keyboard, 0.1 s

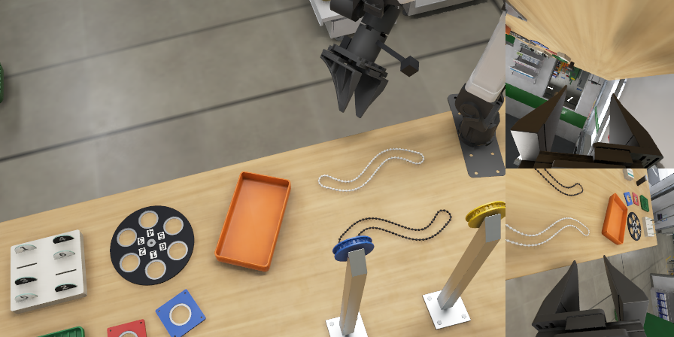R 104 846 626, -48 65 -59, -69 -69 -19, 46. L 155 846 18, -91 41 0, 9 21 -97, 75. Camera 1805, -8 85 51, 100 10 0

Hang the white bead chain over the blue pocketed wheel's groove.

R> f2 s9 i5 q5 j2 x6
